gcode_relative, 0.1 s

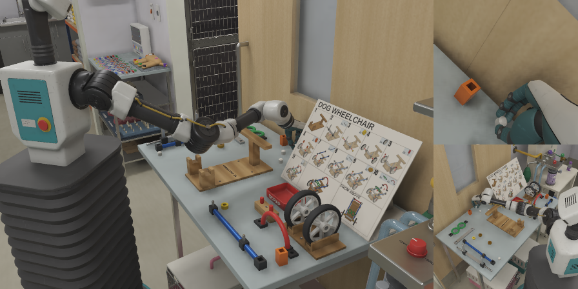R 486 -710 31, 10 -7 -99, 82 -56 12, 9, tips 15 32 124, 24 55 125, 6 56 125, -10 40 61, -21 40 55. Base. Camera -1012 -903 734, 86 30 -42, 31 -95 -5

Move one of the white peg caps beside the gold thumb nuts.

G91 G1 X0.0 Y0.0 Z0.0 A0.0 B0.0 C0.0 S0.0
M100 (ring) 0.1 0.8 -1.5
M100 (little) -0.3 0.8 -1.0
